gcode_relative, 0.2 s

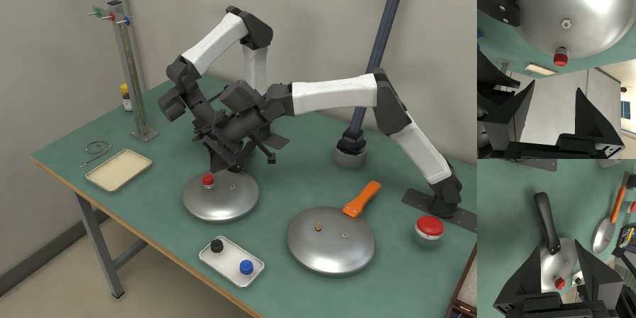R 233 -280 956, -10 58 -81, -18 79 59, 64. L 374 -213 983, 36 -67 -65, 88 47 0, 75. Camera 979 371 1653, -60 -51 -62, -62 78 -4

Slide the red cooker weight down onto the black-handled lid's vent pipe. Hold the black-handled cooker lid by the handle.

M2
